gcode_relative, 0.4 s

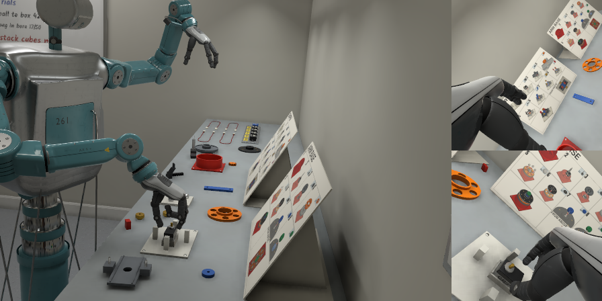R 592 -123 63, 1 2 -100, 94 34 2, 20, tips 15 23 124, 15 72 125, 7 44 72. L 312 482 430, 0 0 -100, -100 0 0, 96, tips 15 12 123, 21 -106 124, 4 -106 125. Base. Camera 1166 -1031 533, -42 88 -24, 89 44 7

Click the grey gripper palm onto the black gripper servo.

T1 G91 G1 X-31.2 Y-53.7 Z60.7 A3.9 B-12.0 C-7.5 S20.0
T1 M100 (middle) 0.0 -0.2 1.3
